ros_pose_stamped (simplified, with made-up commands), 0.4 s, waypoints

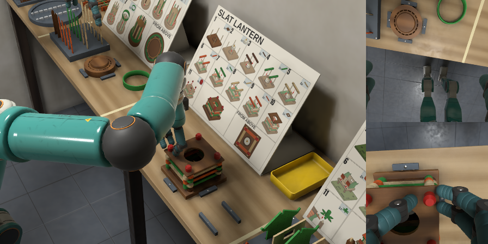R 461 -331 93, 0 0 -100, 12 99 0, 22, tips 0 -20 146, 12 19 147, -12 19 147. L 509 129 263, 0 0 -100, 0 -100 0, 126, tips 0 75 145, 12 -74 147, -12 -74 147. Base. Camera -110 -1078 953, 49 60 -64, 77 -63 0
right_pose: {position: {x: 0.4612, y: -0.3308, z: 0.0928}, orientation: {x: 0.062, y: 0.998, z: 0.002, w: 0.000}}
right_gripper: {position: 0.0224}
right_thumb: {thumb_x: 0.0000, thumb_y: -0.0204, thumb_z: 0.1458}
right_index: {index_x: 0.0115, index_y: 0.0193, index_z: 0.1466}
right_middle: {middle_x: -0.0115, middle_y: 0.0190, middle_z: 0.1468}
left_pose: {position: {x: 0.5090, y: 0.1293, z: 0.2627}, orientation: {x: 1.000, y: 0.000, z: 0.000, w: 0.000}}
left_gripper: {position: 0.1261}
left_thumb: {thumb_x: 0.0000, thumb_y: 0.0751, thumb_z: 0.1454}
left_index: {index_x: 0.0115, index_y: -0.0741, index_z: 0.1465}
left_middle: {middle_x: -0.0115, middle_y: -0.0741, middle_z: 0.1465}
base: {forward: 0.0000, left: 0.0000, turn_left: 0.000}

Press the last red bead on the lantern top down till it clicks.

right_pose: {position: {x: 0.4623, y: -0.3197, z: 0.1114}, orientation: {x: 0.062, y: 0.998, z: 0.002, w: 0.000}}
right_gripper: {position: 0.0225}
right_thumb: {thumb_x: 0.0000, thumb_y: -0.0205, thumb_z: 0.1458}
right_index: {index_x: 0.0115, index_y: 0.0190, index_z: 0.1466}
right_middle: {middle_x: -0.0115, middle_y: 0.0192, middle_z: 0.1468}
left_pose: {position: {x: 0.5090, y: 0.1295, z: 0.2626}, orientation: {x: 1.000, y: 0.000, z: 0.000, w: 0.000}}
